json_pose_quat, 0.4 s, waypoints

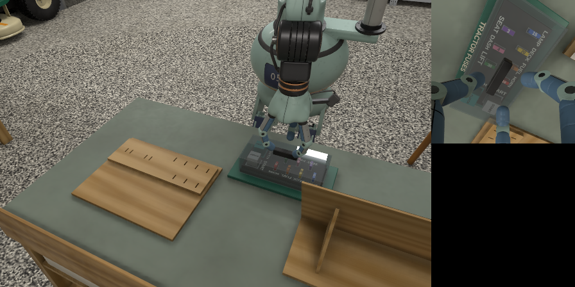R 426 105 860, -2 1 -100, 100 -3 -2, 50, tips 0 -33 147, 29 17 146, -29 16 147. Base. Camera 1005 218 1354, -68 -35 -65, -43 90 -4
{"arm": {"position": [0.426, 0.105, 0.860], "rotation": [0.011, -0.716, -0.698, 0.003], "gripper": 0.050, "thumb": [0.000, -0.033, 0.147], "index": [0.029, 0.017, 0.146], "middle": [-0.029, 0.016, 0.147]}, "base": [0.000, 0.000, 0.000]}

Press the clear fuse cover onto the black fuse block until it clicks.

{"arm": {"position": [0.391, 0.097, 0.922], "gripper": 0.060, "thumb": [0.000, -0.038, 0.147], "index": [0.033, 0.019, 0.146], "middle": [-0.033, 0.019, 0.147]}}
